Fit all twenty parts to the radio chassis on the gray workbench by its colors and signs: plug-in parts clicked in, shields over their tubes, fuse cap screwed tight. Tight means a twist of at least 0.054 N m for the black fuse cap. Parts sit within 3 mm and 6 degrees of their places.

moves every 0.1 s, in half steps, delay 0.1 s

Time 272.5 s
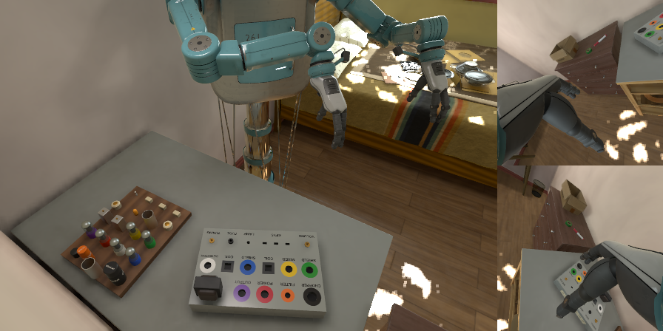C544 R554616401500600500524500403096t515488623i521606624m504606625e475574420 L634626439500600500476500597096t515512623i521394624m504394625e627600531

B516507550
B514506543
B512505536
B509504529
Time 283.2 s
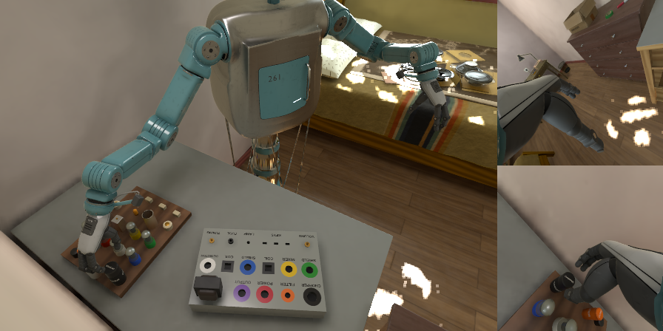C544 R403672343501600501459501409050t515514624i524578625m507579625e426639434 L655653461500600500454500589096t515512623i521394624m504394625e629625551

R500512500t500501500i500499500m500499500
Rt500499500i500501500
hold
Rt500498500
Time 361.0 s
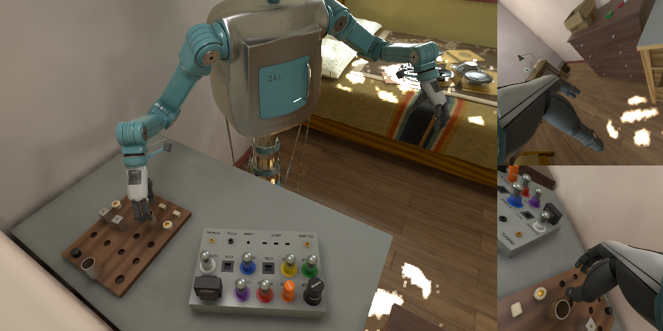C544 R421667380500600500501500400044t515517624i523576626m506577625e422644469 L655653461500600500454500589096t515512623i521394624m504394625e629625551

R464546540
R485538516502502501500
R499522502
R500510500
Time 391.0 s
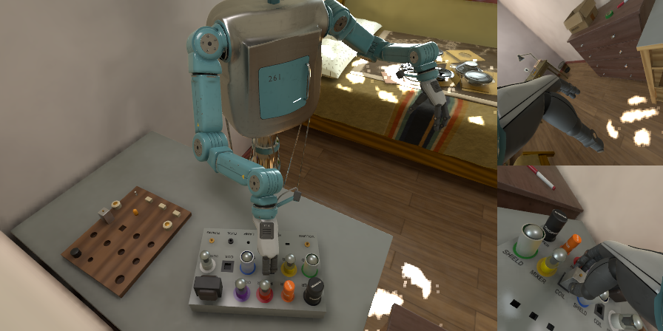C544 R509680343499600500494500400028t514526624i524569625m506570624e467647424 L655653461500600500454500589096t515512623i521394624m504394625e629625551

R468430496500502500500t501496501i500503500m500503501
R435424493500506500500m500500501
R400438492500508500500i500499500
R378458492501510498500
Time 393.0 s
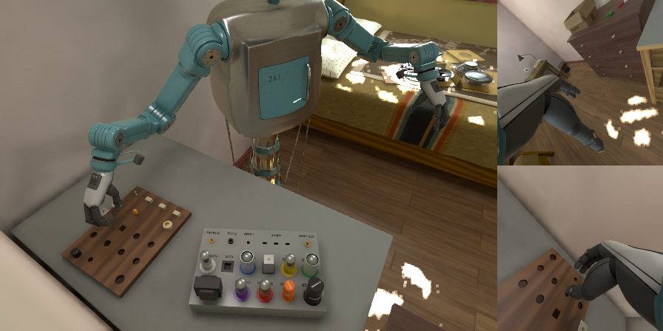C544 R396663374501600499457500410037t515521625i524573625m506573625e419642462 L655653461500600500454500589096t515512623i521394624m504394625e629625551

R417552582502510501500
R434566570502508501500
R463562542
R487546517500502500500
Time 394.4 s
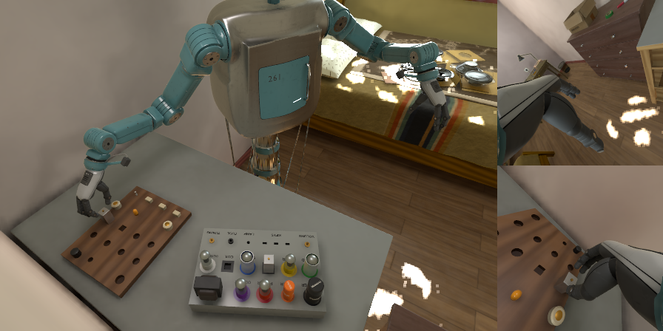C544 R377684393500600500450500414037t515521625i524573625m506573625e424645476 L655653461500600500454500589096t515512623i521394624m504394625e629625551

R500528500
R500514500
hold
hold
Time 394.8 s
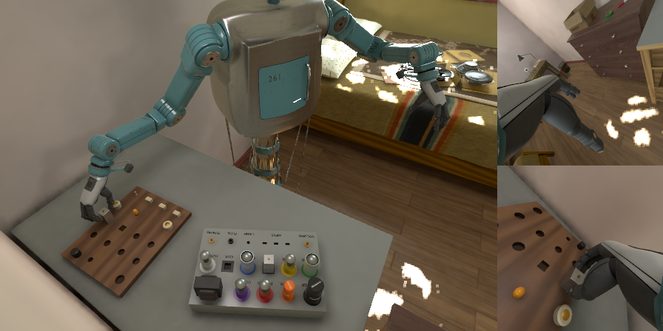C544 R377688393500600501449500414037t515521625i524573625m506573625e425646476 L655653461500600500454500589096t515512623i521394624m504394625e629625551

hold
Rt500506500i500495500m500494500
Rt500511500i500489500m500489500
Rt501510498i499496499m500496498
Rt500501500i500499500m500499500
Rt501513496i499494498m500494497
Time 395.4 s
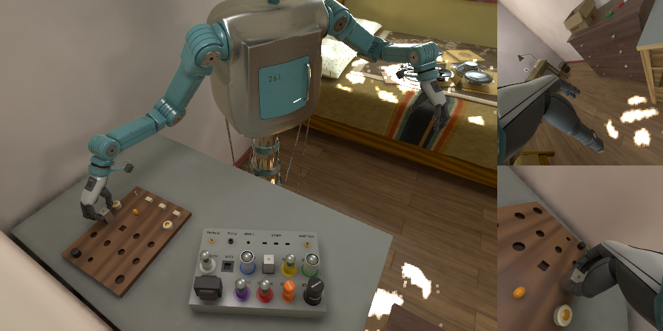C544 R377688393500600500449500414025t515527625i524566625m506566626e425646476 L655653461500600500454500589096t515512623i521394624m504394625e629625551

Rt502526491i498485496m499485495
Rt504537484i497480494m499481492
hold
R500488500
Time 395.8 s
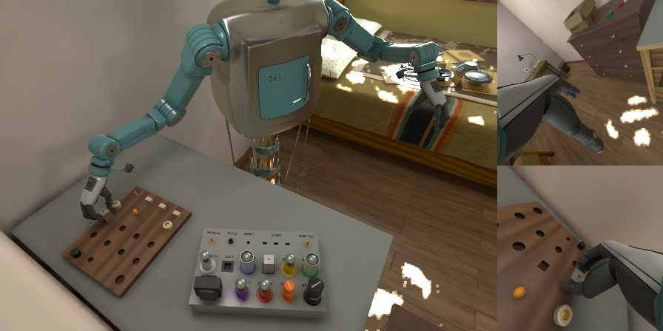C544 R377688393500600500449500414022t515529624i523566625m506565625e425646476 L655653461500600500454500589096t515512623i521394624m504394625e629625551

R500466500i498482493
R511446486500498500500t504535485
R529432462500496500500t504533486i498483494m499483493
R551432436500492500500t504532486m499484493
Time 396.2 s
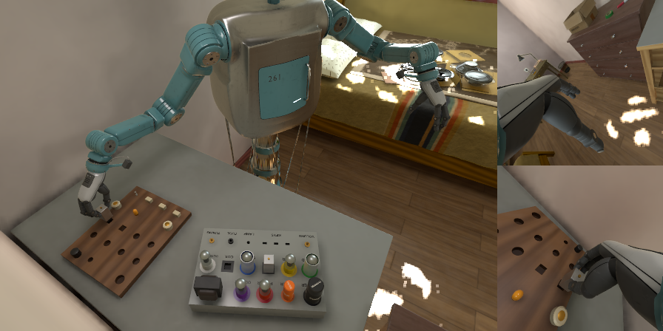C544 R377682392500600500450500414022t515529624i523565625m507565625e423645475 L655653461500600500454500589096t515512623i521394624m504394625e629625551

R567440418500488500500t503532487i499484495m499485494
R581450411500486500500t503531488i499485495
R590458412500486500500t503530488
R596464417500486500500t503529488m499485494
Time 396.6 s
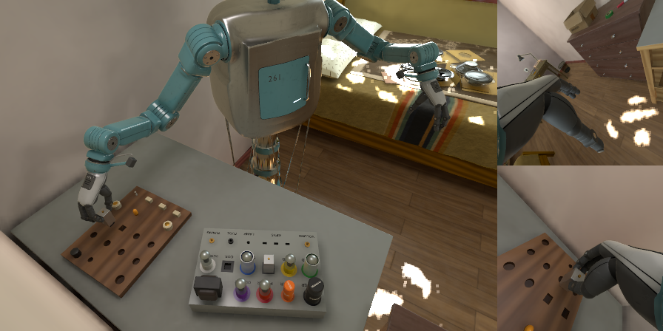C544 R391669376500600500456500410022t515529624i524565625m506566625e420643464 L655653461500600500454500589096t515512623i521394624m504394625e629625551

R599466422498486499500t503528489i498486495m499486494
R605466429498486499500
R610466435501486498500
R614466443501486498500
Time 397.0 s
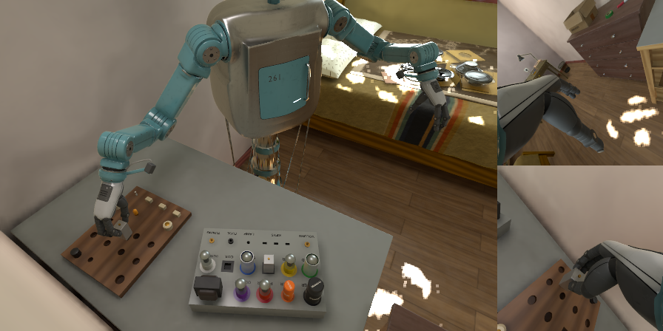C544 R412662360499600500466500406022t515529624i524566625m506566625e422642449 L655653461500600500454500589096t515512623i521394624m504394625e629625551

R616470450498486499500
R620474458498484499500
R625478465498484499500
R629486473498486499500
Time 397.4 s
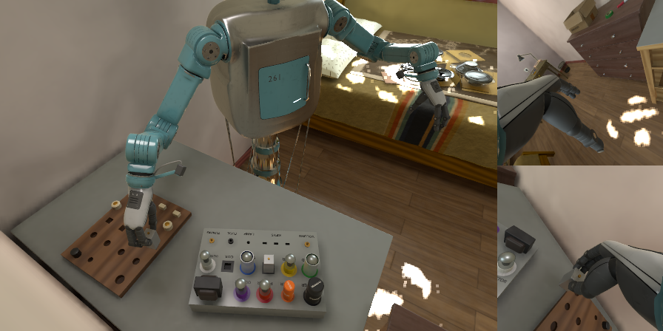C544 R436655349499600500476500403022t515529624i524566625m506566625e427640435 L655653461500600500454500589096t515512623i521394624m504394625e629625551

R630498481501486498500
R627516489501486498500
R620534494498486499500
R601558499498488499500
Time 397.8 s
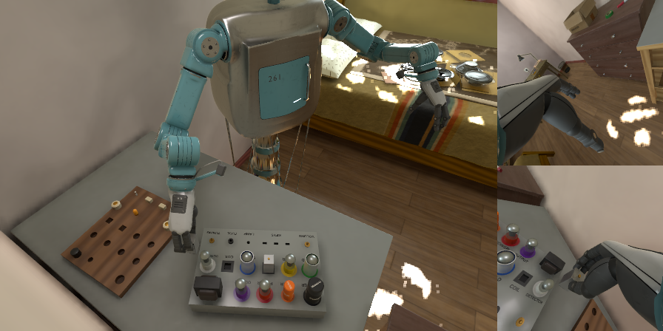C544 R466656345499600501487501401022t515529624i524566625m506566625e441642425 L655654461500600500454500589096t515512623i521394624m504394625e629625551

R573580503500492500500
R542580504
R516560502
R503536500498498499500
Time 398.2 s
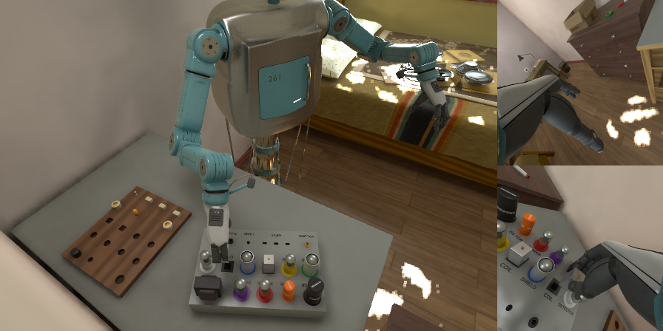C544 R480669345499600501492500400022t515529624i524566625m506566625e446646428 L655654461500600500454500589096t515512623i521394624m504394625e629625551

R500516500
hold
hold
R500500500
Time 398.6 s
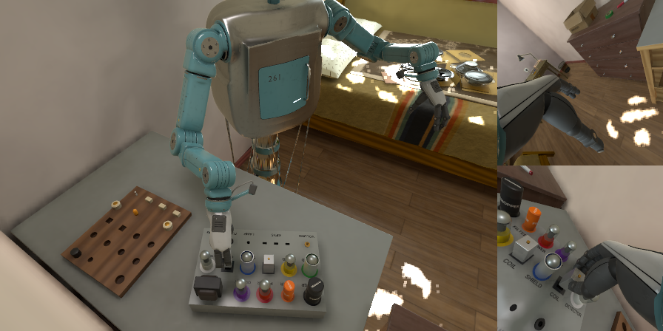C544 R480674345500600500492500400022t515529624i524566625m506566625e447647430 L655654461500600500454500589096t515512623i521394624m504394625e629625551

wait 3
R500508500
R500516500
R499522502
R500526500
R499528502
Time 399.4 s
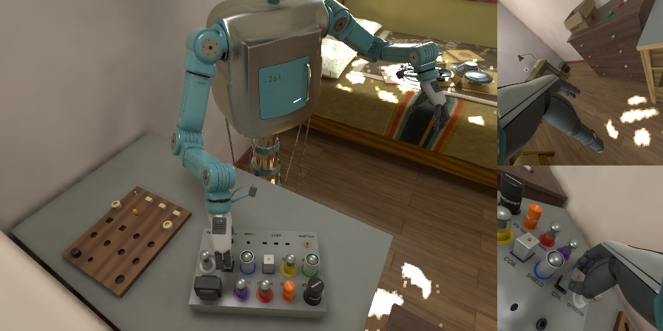C544 R480677345500600500493500400022t515529624i524566625m506566625e447648431 L655654461500600500454500589096t515512623i521394624m504394625e629625551

R500528503
R498534506t503530488i498485495m499485494
R500540507t504532487i498484495
R500540507t504534486m499484494
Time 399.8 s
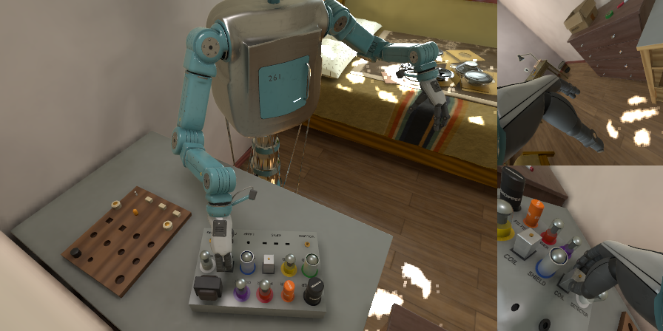C544 R480680345500600498492498400022t515529624i524565625m506565624e447648432 L655653462500600500454500589096t515512623i521394624m504394625e629625551

R500536507m500484493
Rt505534485
hold
hold
R500514503t502518495i498491498m499491498
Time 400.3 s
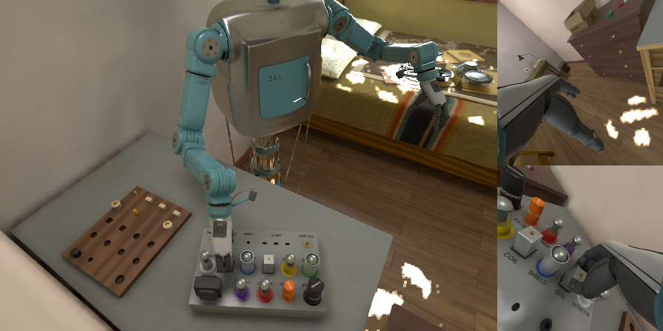C544 R480681345500600498492498400021t515529624i525565625m507566624e447649433 L655654462500600500454500589096t515512623i521394624m504394625e629626551

R500500500t499500500i500499500m500499500
R500496500t500499500i500501500m500501500
R500496500t500499500i500501500
R500496500t500499500i500502500m500502500
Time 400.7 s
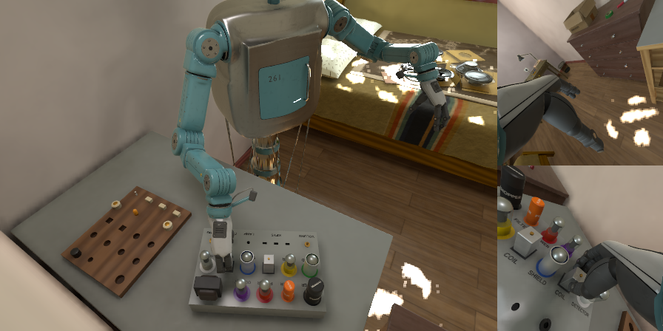C544 R480681345500600500492500400025t515527624i525567625m507567625e447649432 L655654461500600500454500589096t515512623i521394624m504394625e629626551

R500494500t500498500i500502500m500502500
R500482500t500495500i500505500m500505500
R500468500
R500460500i499502500m500502500
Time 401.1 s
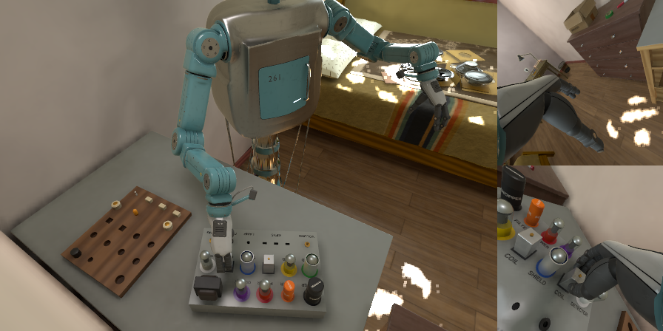C544 R480679345500600500493500400030t515525624i525570625m507570625e447648431 L655653461500600500454500589096t515512623i521394624m504394625e629625551

R500458500
R500474500
hold
R500500500
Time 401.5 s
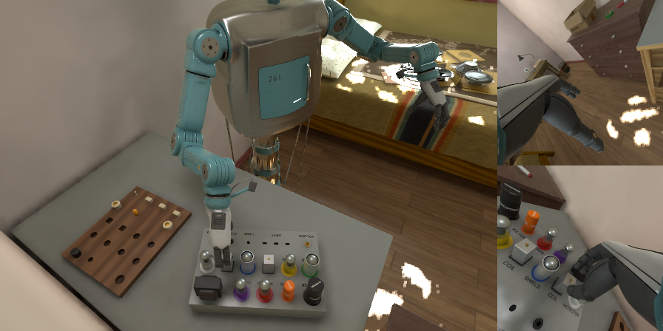C544 R480671345500600500492500400036t515522624i524572625m507572625e447647429 L655653461500600500454500589096t515512623i521394624m504394625e629625551

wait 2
Ri500502501m499499500
Rt501492502i499510502m499491496
Rt500480502i496522501m498479480
Rt501473500i496528498m499473461
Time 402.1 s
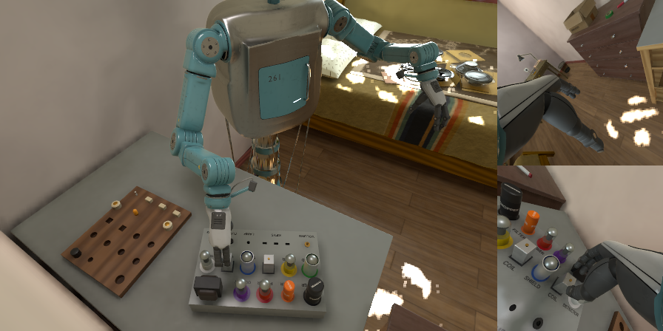C544 R480671345500600500492500400040t515517625i523578627m506566622e447647429 L655653461500600500454500589096t515512623i521394624m504394625e629625551

Rt500475497i494523496m501482457
Rt500484497i494513497
Rm501499490
Ri498501500m500500496
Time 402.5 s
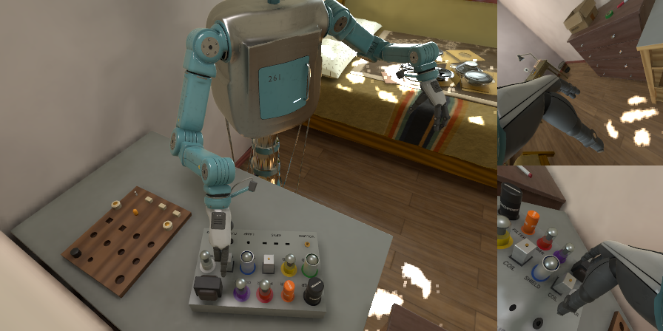C544 R480671345500600500492500400070t515489623i516605624m506544577e447647429 L655653461500600500454500589096t515512623i521394624m504394625e629625551

hold
hold
R492478501t500505501i500495501
R475456503500502500500t500511501i500490501
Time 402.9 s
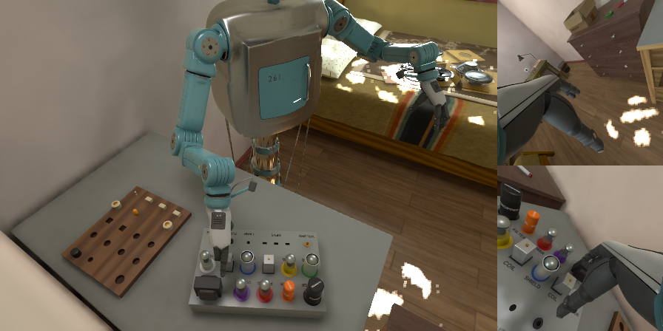C544 R480671345500600500493500400071t515488623i515604624m506544575e447647429 L655653461500600500454500589096t515512623i521394624m504394625e629625551

R437448510500504500500t500513501i500487501
R400454519501508498500t500513500
R379470531501510498500t500512500i500491499
R372486539502510501500t500513500i500490500
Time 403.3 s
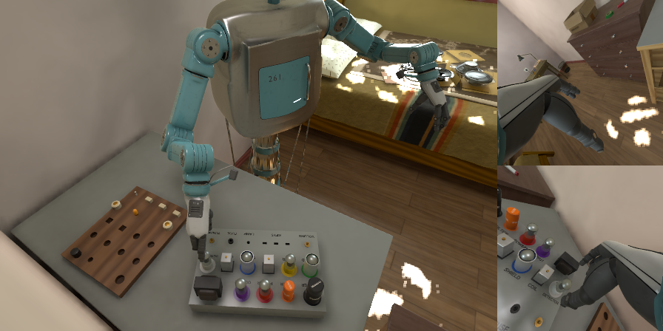C544 R465661348500600500488500401048t515503624i515590626m506544574e439645430 L655653461500600500454500589096t515512623i521394624m504394625e629625551

R374498547502510501500t500513500i500489500
R376506554500512500500t500511500i500488500
R380512565500512500500t500510500i500488500
R385516571502512501500t500509500i500488500
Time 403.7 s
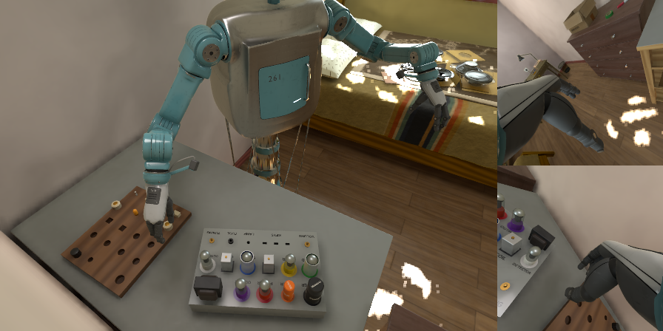C544 R438661358501600500481500402027t515518624i515576626m506543574e426643443 L655654461500600500454500589096t515512623i521394624m504394625e629625551

R393518581502512501500t500509500i500494500
R399520589502512501500t500504500i500494500
R408522598500512503500t500503500i500496500
R416524604500512503500t500502499i500495499
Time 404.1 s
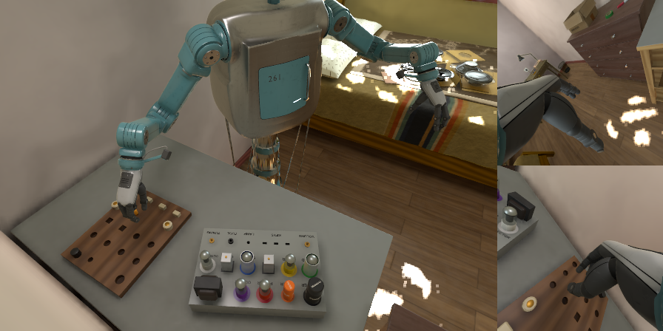C544 R416665376501600500473501404014t515526625i515567626m506543574e421644463 L655654461500600500454500589096t515512623i521394624m504394625e629626551

R425528611500512500500t501514497i502486496m500500498
R434532613501510498500t500501500i500498500m500501500
R441540616502510501500t501507498i501493498m500500499
R448550614502510501500t500495502i499507502m500500501
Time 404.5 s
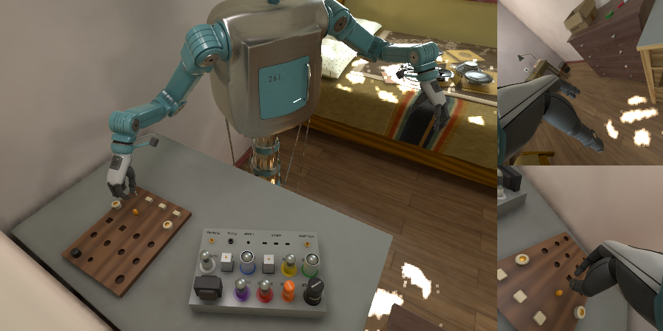C544 R399672403500600500464500407004t515532623i516559624m506544574e426642492 L655653461500600500454500589096t515512623i521394624m504394625e629625551

R460564602500508500500t500497501
R471574584500506500500
R486564552
R494546521502502501500
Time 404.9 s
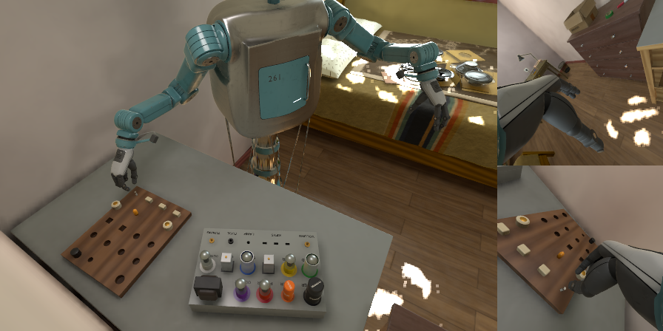C544 R393684420500600500460500408009t515530624i516564626m506544574e434640504 L655653461500600500454500589096t515512623i521394624m504394625e629625551

R499526504
R500512500
hold
R501500498
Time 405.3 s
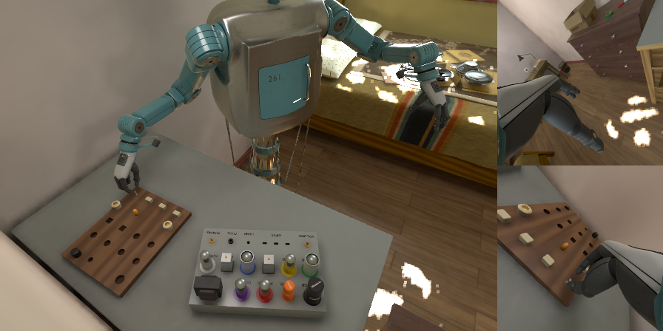C544 R392689421500600501460501409009t515530624i516564626m506544574e437641505 L655653461500600500454500589096t515512623i521394624m504394625e629625551

hold
hold
hold
R500516500498500499500
R501530498
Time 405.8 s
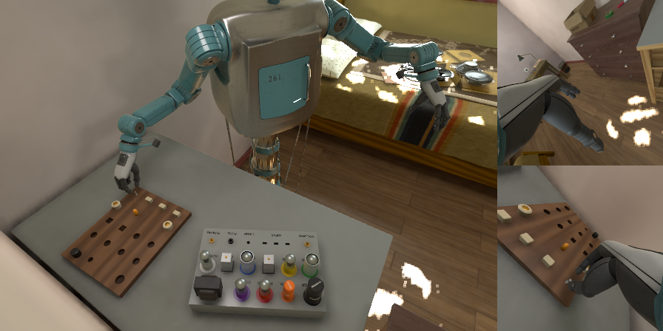C544 R393689421500600500460500408009t515530624i516564626m506544574e437641505 L655653461500600500454500589096t515512623i521394624m504394625e629625551

R501528498
R500518500
R499510502
hold
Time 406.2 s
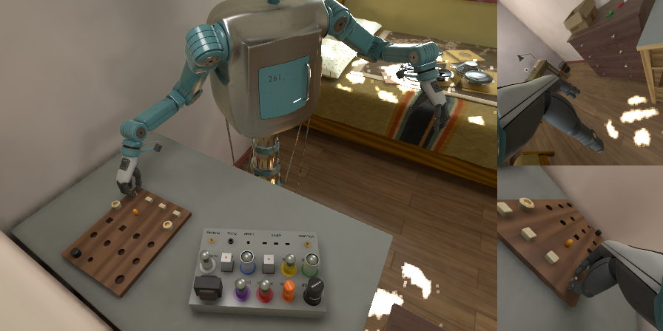C544 R393695421501600500460500408009t515530624i516564626m506544574e438642504 L655653461500600500454500589096t515512623i521394624m504394625e629625551

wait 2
Rt500505500i500495500
hold
Ri500494500
Rt500504500i501494500
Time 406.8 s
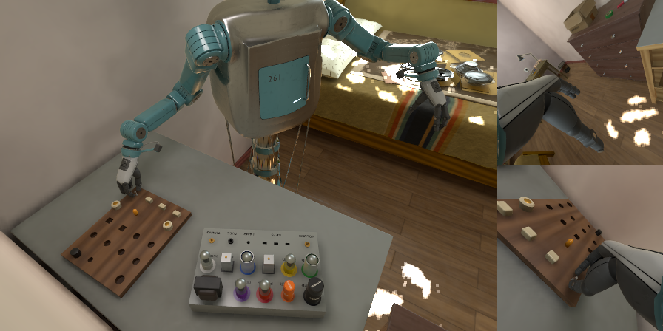C544 R393695421501600500460500408004t515533624i516561626m506544574e438642504 L655653461500600500454500589096t515512623i521394624m504394625e629625551

Rt500504500i501494500
Rt500504500i501494500
Rt499504500i500495499
Rt500503499i501495498
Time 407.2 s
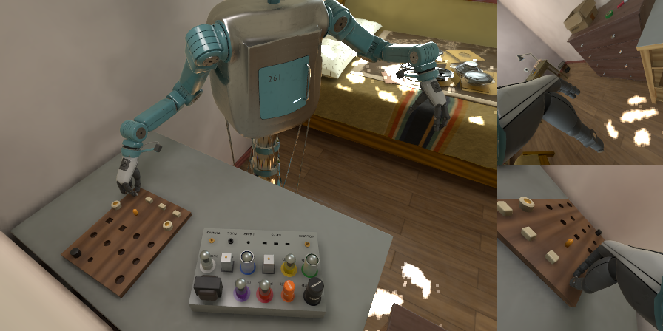C544 R393695421501600500460500408000t516537625i516555626m506544574e438642504 L655653461500600500454500589096t515512623i521394624m504394625e629625551

Rt501508497i502491496m500500497
Rt502512495i502489495
Rm500500497
Rt501511496i501490496m500500497
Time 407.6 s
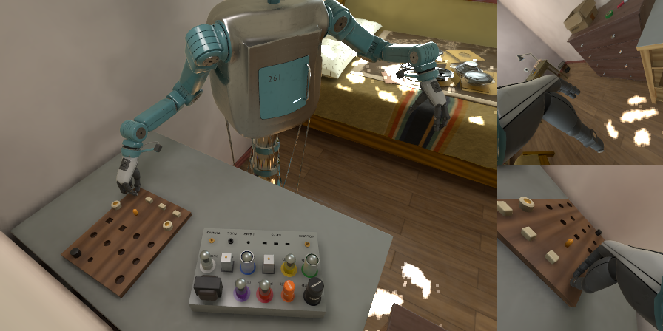C544 R393695421501600500460500408000t516539624i517552625m506544572e438642504 L655653461500600500454500589096t515512623i521394624m504394625e629625551

R500488500t500506498i501493498m500500497
R500468500t500502500i500497500m500500497
R507448485500498500500t500500501i500500501m500500505
R519438462500492500500t500502501
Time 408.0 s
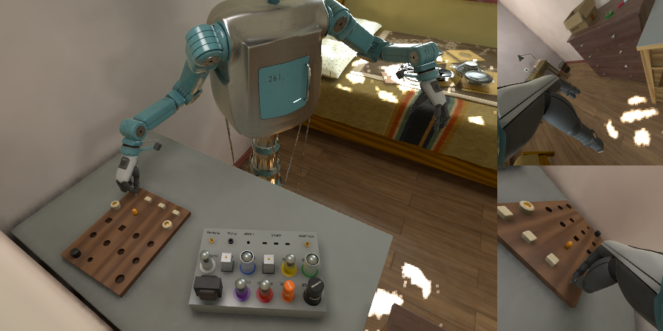C544 R393692421500600500460500409000t515540623i517551625m506544569e437641505 L655653461500600500454500589096t515512623i521394624m504394625e629625551

R534442435501486498500t500503501
R527466448t500502499i500497499
R511490478500496500500t501508497i501491497m500500499
R501500498t502512495i502487495m500500497
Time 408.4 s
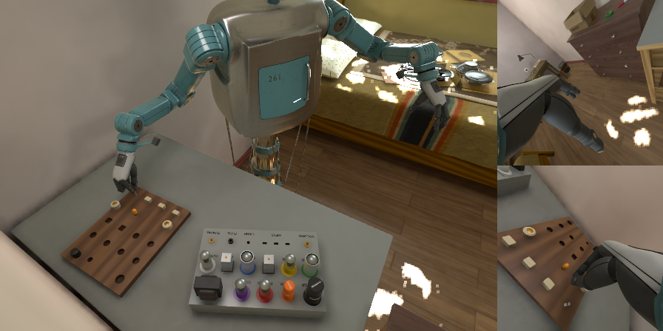C544 R398681411501600501466501406000t514540625i517552626m506544574e431641500 L655654461500600500454500589096t515512623i521394624m504394625e629625551

Rt502513496i503487495
R500500500t501505499i501495499m500500497
Rt501503499i501497499m500500497
Ri499497499m500500497
